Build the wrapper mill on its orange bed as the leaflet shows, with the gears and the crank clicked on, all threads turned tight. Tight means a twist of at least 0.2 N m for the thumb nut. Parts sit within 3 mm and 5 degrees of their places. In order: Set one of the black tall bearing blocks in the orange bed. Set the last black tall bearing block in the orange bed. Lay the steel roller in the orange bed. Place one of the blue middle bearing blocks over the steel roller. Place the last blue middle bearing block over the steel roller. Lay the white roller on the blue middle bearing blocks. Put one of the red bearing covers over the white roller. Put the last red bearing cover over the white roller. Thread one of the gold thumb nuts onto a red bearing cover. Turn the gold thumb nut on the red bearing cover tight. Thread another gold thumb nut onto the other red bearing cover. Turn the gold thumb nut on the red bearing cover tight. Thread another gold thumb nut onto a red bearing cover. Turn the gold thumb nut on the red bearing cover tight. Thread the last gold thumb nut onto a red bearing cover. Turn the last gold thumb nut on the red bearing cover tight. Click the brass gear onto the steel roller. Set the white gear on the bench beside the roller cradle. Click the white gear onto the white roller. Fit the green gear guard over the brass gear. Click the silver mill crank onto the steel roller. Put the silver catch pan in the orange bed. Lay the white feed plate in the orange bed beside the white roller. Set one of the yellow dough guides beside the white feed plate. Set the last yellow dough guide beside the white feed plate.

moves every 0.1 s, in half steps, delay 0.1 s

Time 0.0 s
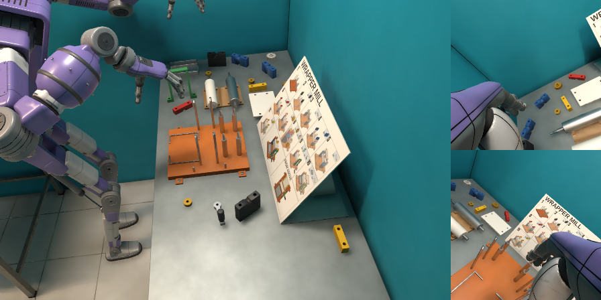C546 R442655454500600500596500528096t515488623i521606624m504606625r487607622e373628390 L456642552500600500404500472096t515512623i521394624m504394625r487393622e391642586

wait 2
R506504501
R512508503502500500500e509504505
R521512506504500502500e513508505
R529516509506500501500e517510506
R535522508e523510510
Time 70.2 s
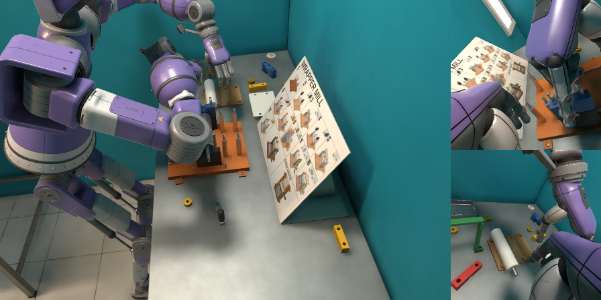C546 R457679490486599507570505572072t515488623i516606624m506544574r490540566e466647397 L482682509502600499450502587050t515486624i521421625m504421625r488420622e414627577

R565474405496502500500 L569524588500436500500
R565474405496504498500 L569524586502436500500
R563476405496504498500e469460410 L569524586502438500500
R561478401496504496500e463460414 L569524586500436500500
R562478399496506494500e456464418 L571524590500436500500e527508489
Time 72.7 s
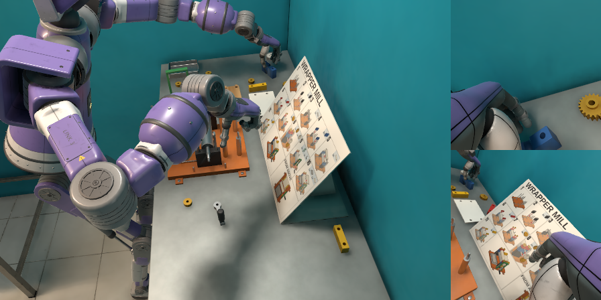C546 R498665420500600500582500558072t515488623i516606624m506544574r490540566e438626343 L531711569500600500412500452033t515479624i521431625m504430625r488430622e438641559

L502516500t500497500i500505500m500505500r500505500
L500508500500500500500t500497500i500505500m500505500r500505500
Lt500497500i500505500m500505500r500505500
Lt500497500i500505500m500505500r500505500
Lt499497500i500505500m500505500r500505500
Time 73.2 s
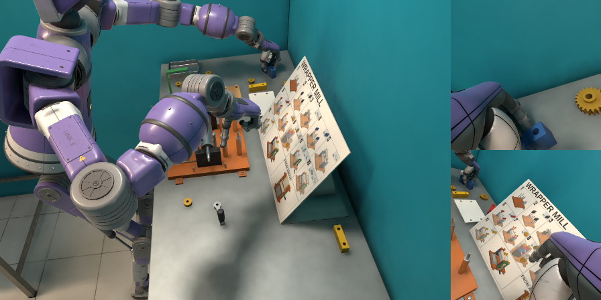C546 R498665420500600500581500558072t515488623i516606624m506544574r490540566e438626343 L531713569500600500413500451023t516475624i521438625m504437625r488437622e438642558

Lt499496500i500505500m500505500r500505500
Lt500501500i500502500m500505500r500506500
Lt501488497i500506497m501502498
Lt502475492i499513495m501505497r500504499
Lt503465486i499517492m501507496r501505498
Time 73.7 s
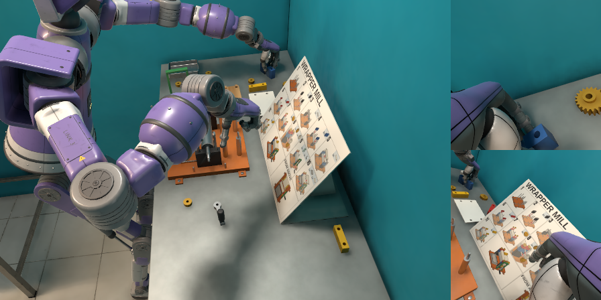C546 R498665420500600500582500558072t515488623i516606624m506544574r490540566e438626343 L531713569500600500413500451017t516474624i521442625m504443625r487444622e438642558

Lt502467487i499518492
Lt502467487i498521491m500509496
hold
L500498498i496519491
L498482496i495518492
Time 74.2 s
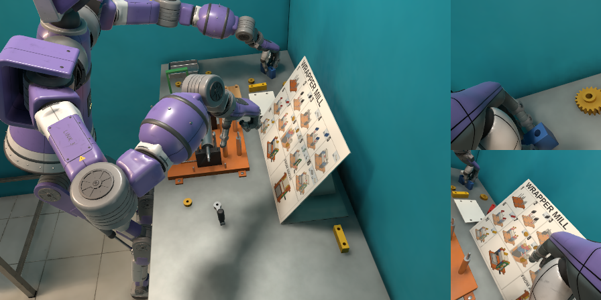C546 R498665420500600500582500558072t515488623i516606624m506544574r490540566e438626343 L531713569500600500413500451014t517472624i524443625m504443625r488444622e438642558

L496464492500504500500
L487452473500514500500i502521491
L473452446500526500500
L460458420500538500500
L453464403500546500500
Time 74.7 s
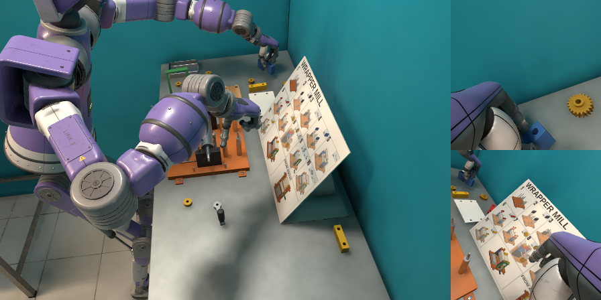C546 R498665420500600500581500558072t515488623i516606624m506544574r490540566e438626343 L527704561500600501407500463013t517471624i516441625m504444624r488447621e431638565

L448468395500548502500t500468486i503523490m501507497r500502499e466478530
L446468391498550502500e473478525
L448468395498550502500e479482517
L446468391498552500500t500467486i497519491e485486511
L448468393500552500500i495517493e494488508
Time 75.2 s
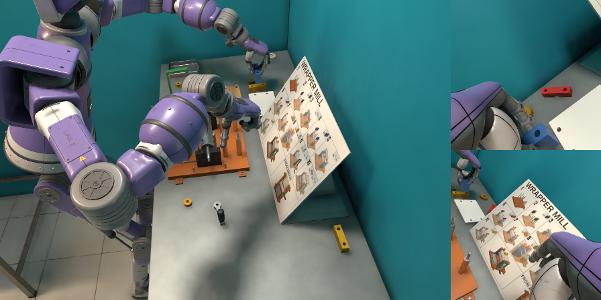C546 R498665420500600500581500558072t515488623i516606624m506544574r490540566e438626343 L516696537500600501400500501014t516473624i524444625m504443625r488444622e425634571

L448468391500552502500e502490502
L448468393498550502500e508492498
L448468393498550502500i499520491e514492495
L446470393498550502500
L448466391500550500500i502522490
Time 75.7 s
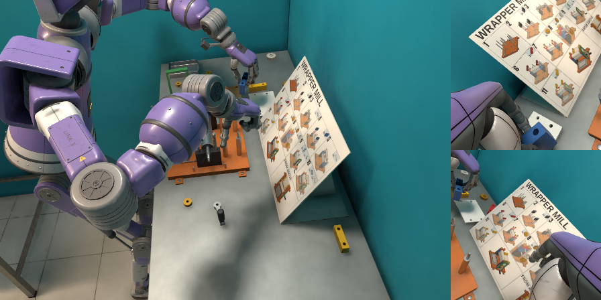C546 R498665420499600500581500558072t515488623i516606624m506544574r490540566e438627343 L502688509500600500411500545014t516471624i517442626m504443625r488446622e425631571

L448466391500552500500
L448466391498552500500
L448468393498550502500i494516493r501507497
L448468393500550502500i492512494m500507497e554492459
L448468395500550500500e557492451
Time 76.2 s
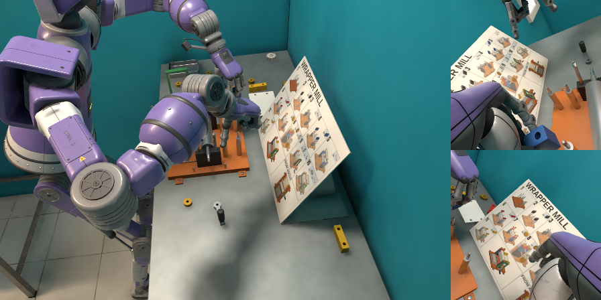C546 R498665420500600500582500558072t515488623i516606624m506544574r490540566e438627343 L488680482501600500439500579014t515474624i527446625m504443625r488443623e435631565

L449468397500548500500t503465486i496516493e557494445
L449470397500548502500t502467486i498520491r500506497e560494435
L448468395500550502500e562492425
L455476407498544500500e552494429
L460486420498536500500i491516493r501507497
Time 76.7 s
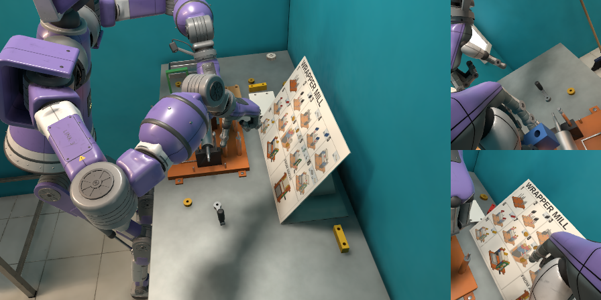C546 R498665420500600500582500558072t515488623i516606624m506544574r490540566e438626343 L474671454500600501480499598014t516473624i529445625m504443625r487443622e450629549

L475506451500522500500
L487524475500512500500t503465486
L496522494i498520491r501505498
hold
hold
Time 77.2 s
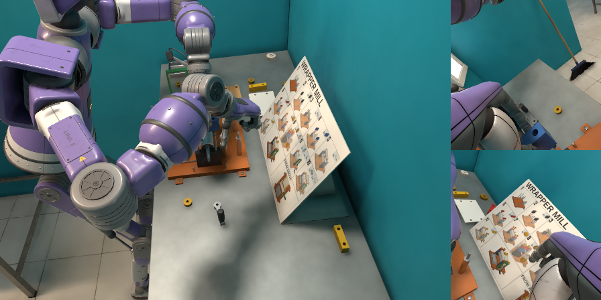C546 R498665420500600500581500558072t515488623i516606624m506544574r490540566e438627343 L468673442500600500499500600014t515471624i516441626m504443625r488447621e456631539

L500500500i504522490r500501500
L500500500498504500500
L496500500496520504500
L494500500494534506500r501504498
L494500500494528506500
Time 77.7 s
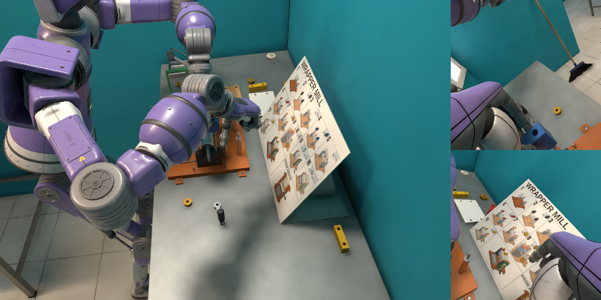C546 R498665420500600500581500558072t515488623i516606624m506544574r490540566e438627343 L468673442499600499505501600014t515471624i521442626m504443625r487445622e456632539

L498500500
hold
hold
L500500500502492498500
L502502500500480496500
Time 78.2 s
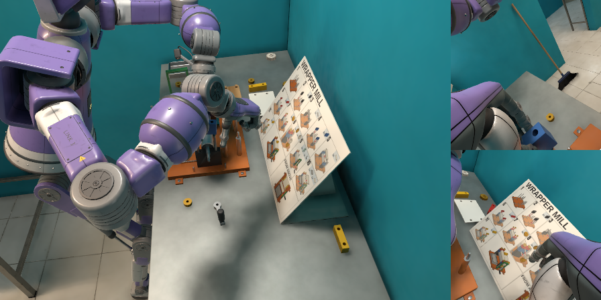C546 R498665420500600500582500558072t515488623i516606624m506544574r490540566e438627343 L467673442497600496516504599014t515471624i521442626m504443625r488445621e456633538

L502504500500478496500
L502504502500488498500
hold
L500504500
L500506500
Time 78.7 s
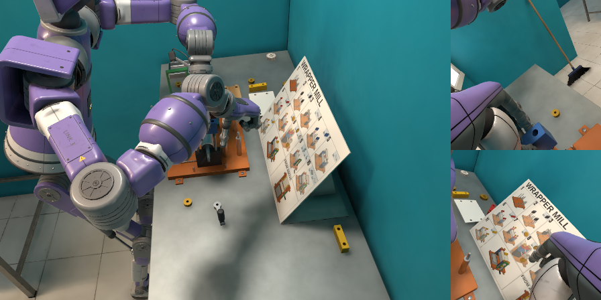C546 R498665420500600500582500558072t515488623i516606624m506544574r490540566e438627343 L468674442499600497505503600014t515471624i521442626m504443625r488445621e455633540

L500506500
L500508500
L500510500
L500512500
L500510500
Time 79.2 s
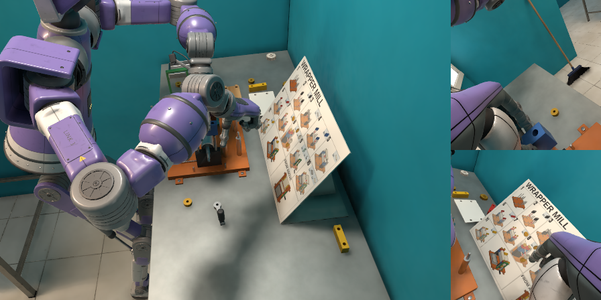C546 R498665420500600500582500558072t515488623i516606624m506544574r490540566e438627343 L468676442499600497505504600014t515471624i521442626m504443625r488445621e455634540

L500510500
L500512500
L500512500
L500512500t504467486m500508496r500503499
L500508500
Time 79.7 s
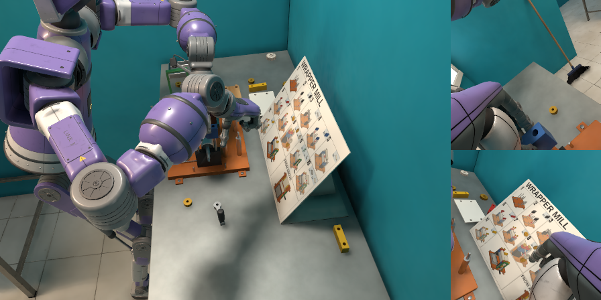C546 R498665420500600500582500558072t515488623i516606624m506544574r490540566e438627343 L468679442499600496505504600014t515471624i521442626m504443625r488445621e454636540

L500504500
hold
hold
hold
L498522500e498504500
L498546500
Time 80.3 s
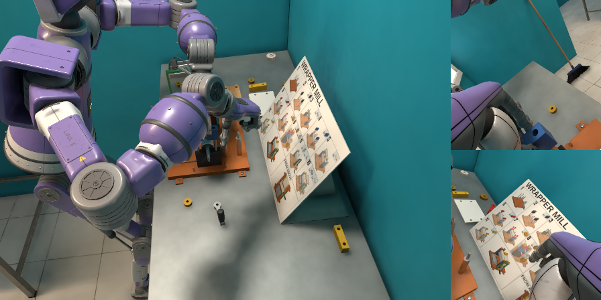C546 R498665420500600500582500558072t515488623i516606624m506544574r490540566e438627343 L468680442499600497505504600014t515471624i521442626m503443625r488445622e454636540

L500556502
L500552502
L500536500
L500522500
L500510500
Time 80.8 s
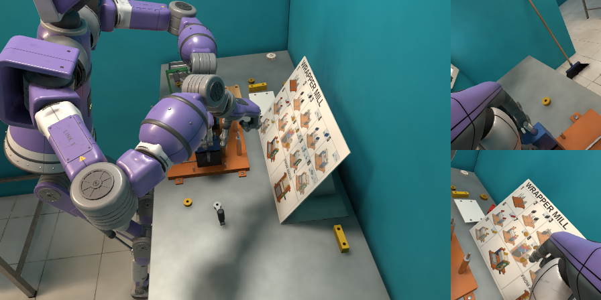C546 R498665420500600500582500558072t515488623i516606624m506544574r490540566e438626343 L468692442499600496505504600014t515471624i521442626m503443625r488445622e452642539

L500504500
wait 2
Lt502483495i499511496m501504498r500502499
L500500500t500499500i500501500m500501500r500501500
Lt500501500i500499500m500499500r500499500
Lt500501500i500498500m500498500r500498500
L500498502t500501500i500498500m500498500r500497500
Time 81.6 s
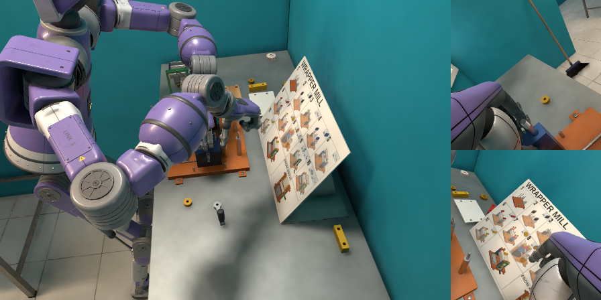C546 R498665420500600500582500558072t515488623i516606624m506544574r490540566e438626343 L468693442499600497505504600017t515473624i521440626m503442625r487445622e452642539

L500494500t500502500i500498500m500497500r500497500
L500480500t500506500i500490499m500490500r500489500
L500462500t500510500i500486499m500485500r500486500
L500434502t500514500i500483499m500482500r500484500
L500414508500504500500t500516500i500483500m500482500r500482500
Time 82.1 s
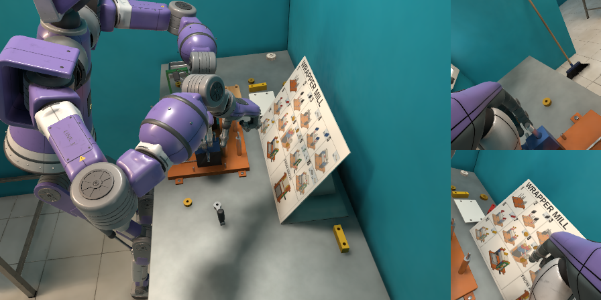C546 R498665420500600500581500558072t515488623i516606624m506544574r490540566e438626343 L468689442499600496505504600033t515479624i521430625m504432625r487433622e453641539

L500418534500516500500t500513500i500486500m500485500r500483500
L500436566502530500500t500506500i500492500r500488500
L503452594502540500500e475468553
L504468608502548500500e469476554
L504488616502552500500e465488550
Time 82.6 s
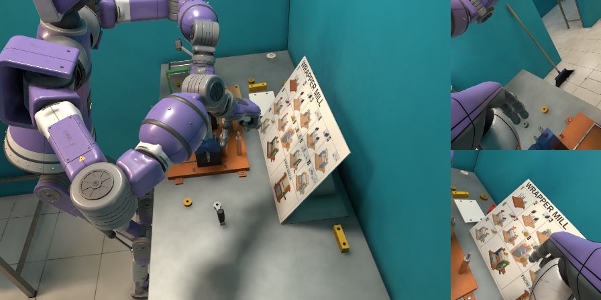C546 R498665420500600500581500558072t515488623i516606624m506544574r490540566e438626343 L468671454500600497523503597069t515495624i521412625m503411625r487411622e451631547

L504504616502552500500e466498544
L504518616502552500500e468502536
L504528616502552500500e470502530
L504534618502552500500e473502527
L502538618502552500500e475504523
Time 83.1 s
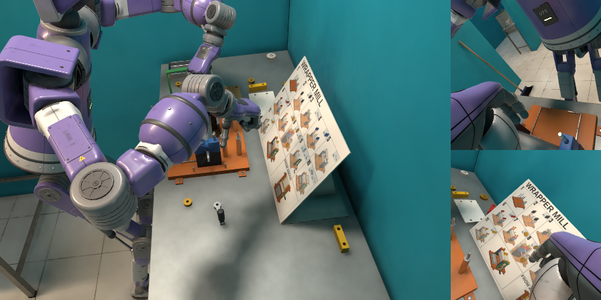C546 R498665420500600500582500558072t515488623i516606624m506544574r490540566e437626343 L469673487500600498568502574069t515495624i521411625m503411625r487411622e441630560

L502544612504550500500e479506519
L502550612504550500500e481506515
L502558606504548500500e483508513
L502562604502546498500
L503568598502544498500
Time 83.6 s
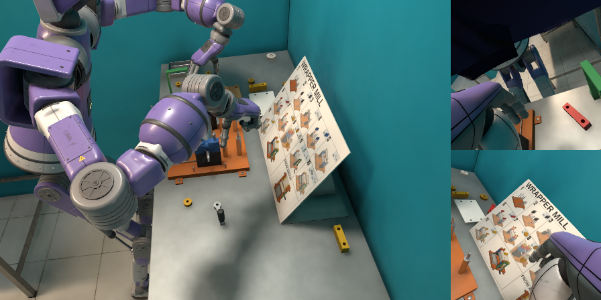C546 R498665420500600500582500558072t515488623i516606624m506544574r490540566e438627343 L470685515500600499592501538069t515495624i521411625m503411625r487411622e435632564

L503568590504540500500
L500560574504532500500
L499546556502524500500
L500526530
L499510510502504500500
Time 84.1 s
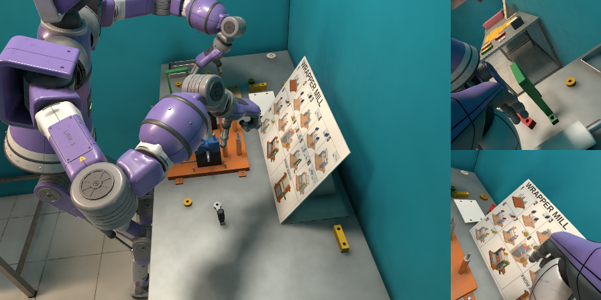C546 R498665420500600500582500558072t515488623i516606624m506544574r490540566e438627343 L470698533500600500599500512069t515495624i521411625m503411625r487411622e433634565

hold
hold
L502520500t500496500i500504500m501503500r500502500
L502538498500500498500t500494500i500506500m501505500r500505500
L500552498t500494500i500506500m500505500
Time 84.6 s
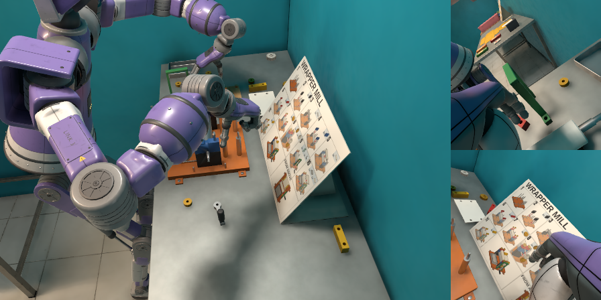C546 R498665420500600500582500558072t515488623i516606624m506544574r490540566e438627343 L470702535500600501599500510065t515493624i521414625m504412625r487412622e433636564

L500550498t500495500i500506500m500505500r500505500e507514488
L500548498t500496500i500505500m500505500r500505500
L502538500t500496500i500505500m500505500r500505500
L500530500t500496500i500505500m500505500r500505500
L500518500t500496500i500505500m500505500r500505500
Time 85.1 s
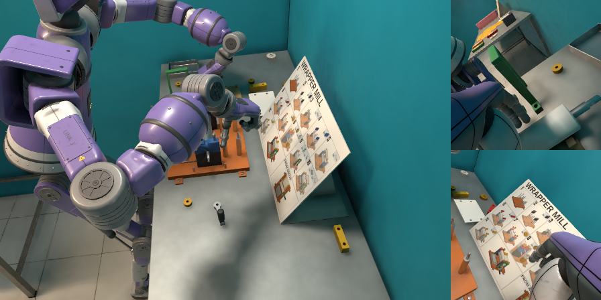C546 R498665420500600500582500558072t515488623i516606624m506544574r490540566e438626343 L470713534500600501599500510049t515486624i521422625m504421625r487420622e435640561

Lt500496500i500505500m500505500r500505500
Lt500496500i500505500m500505500r500505500
Lt500496500i500499500m500505500r500505500
L502500500t500496500i500498500m500505500r500506500
Lt499500500m500501500r500506500
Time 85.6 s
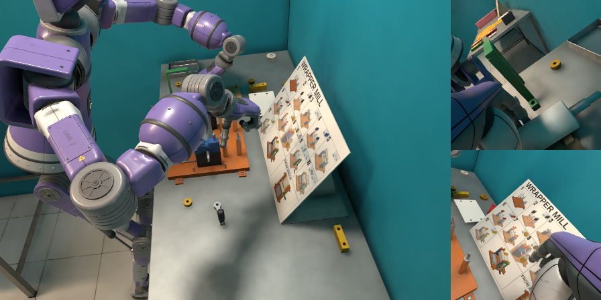C546 R498665420500600500581500558072t515488623i516606624m506544574r490540566e438626343 L470715534501600501599499510038t515481624i521427625m504427626r487427622e435641561

Lt500488498i500509499m500503499r500502499
Lt502474493i499516497m500507497r500505499
Lt503465488i499520494m500511496r501506498
Li499518495
Lt503466488i500520494m500512496
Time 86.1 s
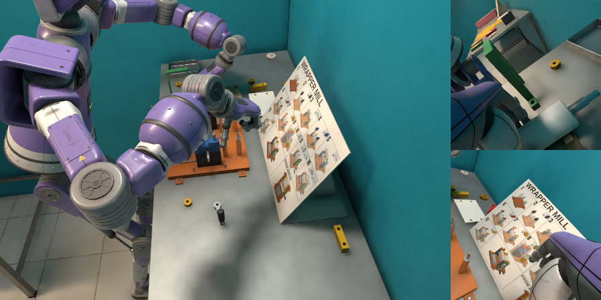C546 R498665420500600500582500558072t515488623i516606624m506544574r490540566e438626343 L470715534501600501599499510034t516478624i521429625m504429625r487429622e435641561

hold
hold
L500480500
L500456498500498500500
L500434492500490500500
L499422484502480500500
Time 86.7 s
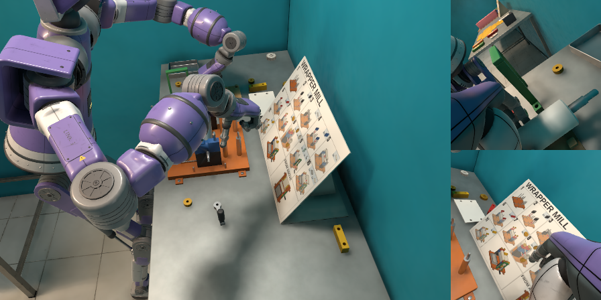C546 R498665420500600500581500558072t515488623i516606624m506544574r490540566e438626343 L470707534501600501599499513033t517478624i521429625m503430625r488430622e434638563

L500414470504462500500
L500410458504448502500e495468516
L501412452506440502500e493468516
L501412450506438502500t500466488m501511497e491470516
L499422450506438500500e489474513
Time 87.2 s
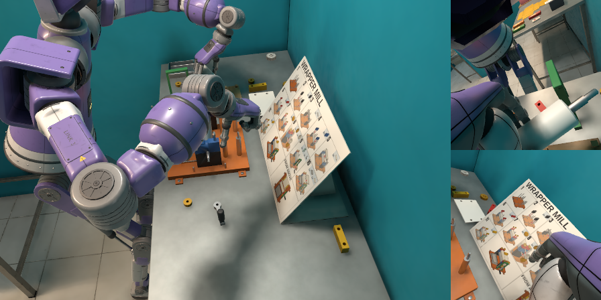C546 R498665420500600500581500558072t515488623i516606624m506544574r490540566e438627343 L470687525499600505587498550033t517478624i521429625m503430625r488430622e432632566

L501434450506438500500e487478513
L501446450506438500500e487482511
L501460450504438502500e487486511
L501474452504438502500
L501484452506438500500
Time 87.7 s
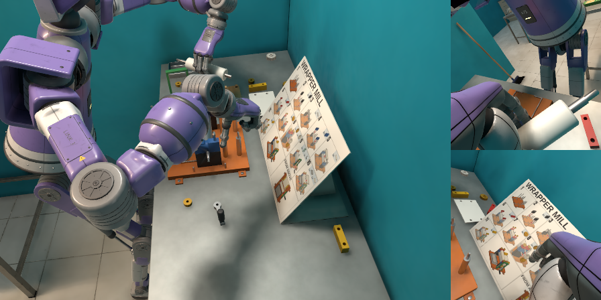C546 R498665420499600500582500558072t515488623i516606624m506544574r490540566e438627343 L470672511494599509543494590033t516478624i522429625m504430625r488430622e429626570

L501492450506438500500
L501496452506438500500
L501498450506436500500
L501498452506438500500
L501498450504440500500e502490500
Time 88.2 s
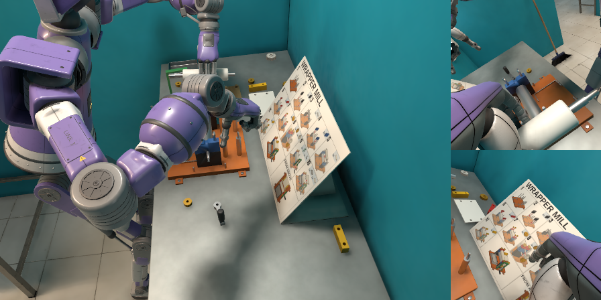C546 R498665420500600500581500558072t515488623i516606624m506544574r490540566e438627343 L470671499488599511493488599033t516478624i522429625m504430625r488430622e427625571

L501498450504438500500
L499496450506438500500
L499498452506438500500
L501498452506438500500
L501500452506438500500
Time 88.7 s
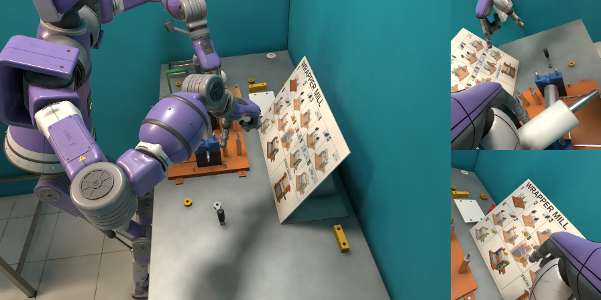C546 R498665420500600500582500558072t515488623i516606624m506544574r490540566e438626343 L470671486483598508443483580033t516478624i522429625m504430625r488430622e430624569

L501500452506438500500
L499500450506436500500
L499500450504436500500e561502441
L501502452504438500500t499466487e562502433
L500504454506440502500e560508425
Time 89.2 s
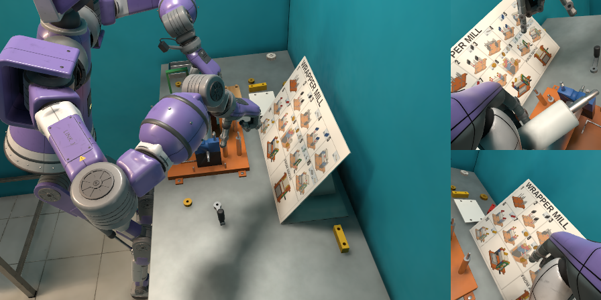C546 R498665420500600500582500558072t515488623i516606624m506544574r490540566e438626343 L470672474479598503409480537033t516478624i522429625m504430625r488430622e444625558

L500508454506440502500e559510417
L498524460506450500500e544516428
L500540472504464500500e525526445
L499552486502480500500e508532472
L498554496e496530492
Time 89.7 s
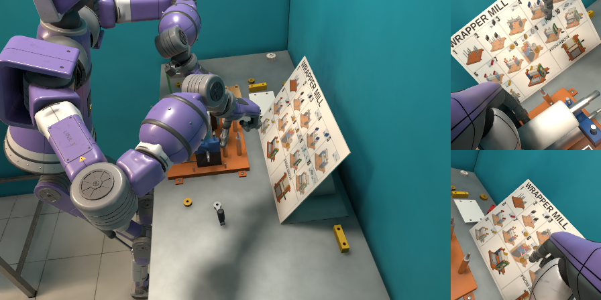C546 R498665420500600500582500558072t515488623i516606624m506544574r490540566e438626343 L470680464478598498403478494033t515478624i522430625m504429626r488429622e456631539

L500534500
hold
L500500500
L498498500
hold
L498500500
L498504500
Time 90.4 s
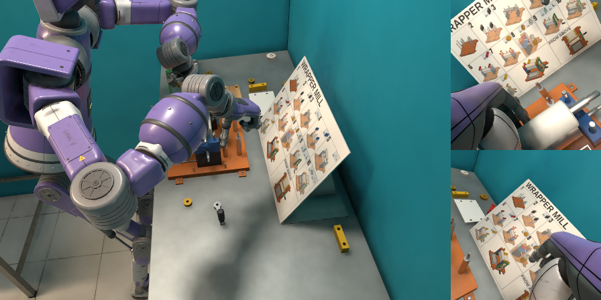C546 R498665420500600500582500558072t515488623i516606624m506544574r490540566e438626343 L470684464479598498403478493033t515478624i522430625m504429626r488429622e455634539

L498506500
L498508500
L500510500
L500510500
L500510500
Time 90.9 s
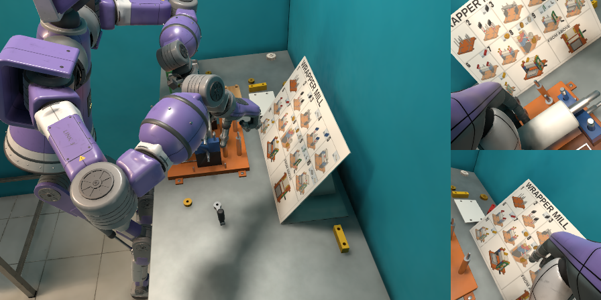C546 R498665420500600500582500558072t515488623i516606624m506544574r490540566e438626343 L469687464478598498403478493033t515478624i522430625m504429626r488429622e455635539

L500510500
L500510500t501466488m501512496r500505499
L500508500
L500510500
L500510500
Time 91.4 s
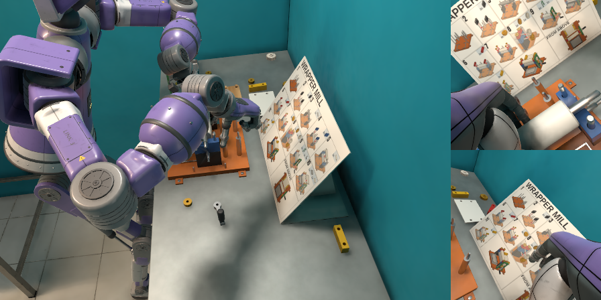C546 R498665420500600500582500558072t515488623i516606624m506544574r490540566e438626343 L469690464479598498403478493033t515478624i522430625m505429626r487429622e454637539

L500510500
L500508500
hold
L500502500
hold
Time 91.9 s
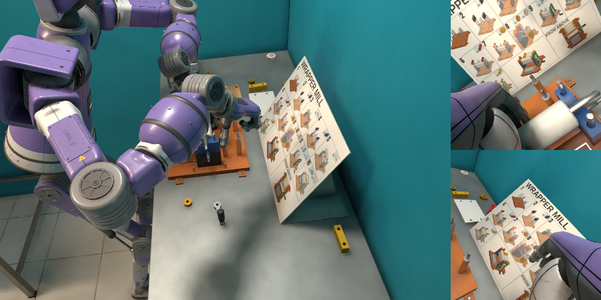C546 R498665420500600500582500558072t515488623i516606624m506544574r490540566e438626343 L469692464479598498403478493033t515478624i522430625m505429626r487429622e454638539

hold
Lt500482496i499510498m500506498r500503499
Lt500501500i500501500m500501500r500500501
Li500499500m500499500r500499500
L498500500t500501500i500498500m500498500r500498500
Lt500501500i500498500m500498500r500497499
L500496500t500502500i500498500m500497500r500497500
L500484500t500507500i500491500m500492500r500492500
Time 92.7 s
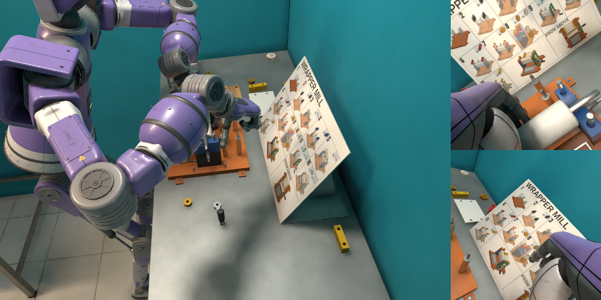C546 R498665420500600500582500558072t515488623i516606624m506544574r490540566e438626343 L469692464478598498403478493039t516481624i521427625m505427626r487427622e454638539

L502468504
L509454521498506498500i500495500e497466526
L518444543498512494500t500501500i499500500m500499499
L526450570498520492500
L533458588499524490500i500501500
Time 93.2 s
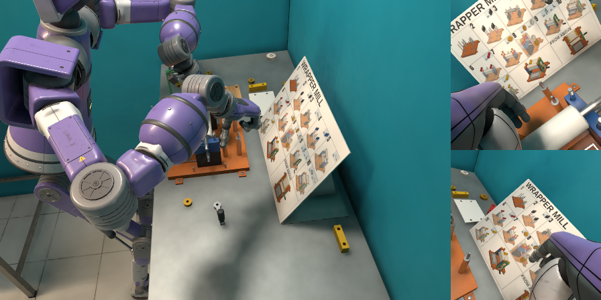C546 R498665420500600500581500558072t515488623i516606624m506544574r490540566e438626343 L471683468480598498402480498053t515487624i521419625m505419626r487419622e453632545

L537464596499528488500
L539462598499528488500
L537464598499528488500e410464579
L539464598499528488500e408464569
L537466596499528488500
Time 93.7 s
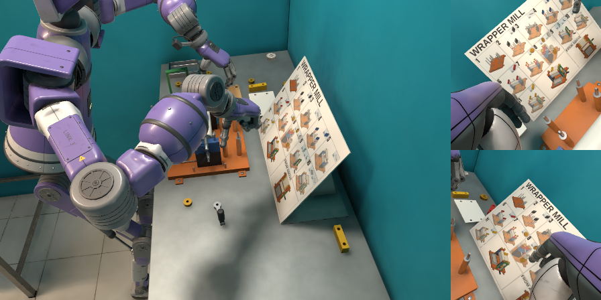C546 R498665420500600500581500558072t515488623i516606624m506544574r490540566e438627343 L481673492490600500403491522052t515487624i521420625m505419625r487419622e433623568

L535466590499526488500
L528474572498522492500
L523478555498516492500
L512490529500508496500
hold
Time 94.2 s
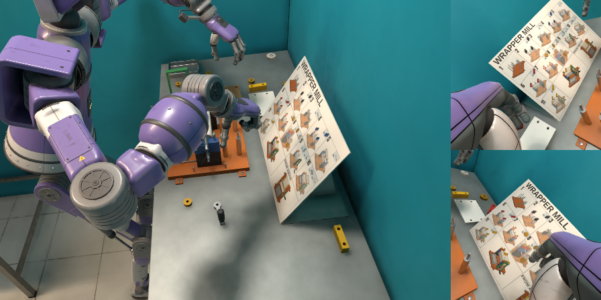C546 R498665420500600500582500558072t515488623i516606624m506544574r490540566e438626343 L489665513500600499409500542052t515487624i521420625m505419625r487419622e415618578

L500500500
hold
R498498504
R487496525
R473494551504500502500e523500515
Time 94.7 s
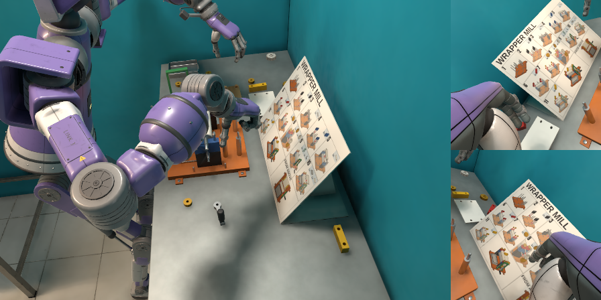C546 R497664422500600500582500558072t515488623i516606624m506544574r490540566e438627344 L490665514500600500409500542052t515487624i521420625m505419625r487419622e414618578

R460496576506500504500
R451498591506500504500
R445504599508500504500
R442510603508500506500
R444516601508500506500
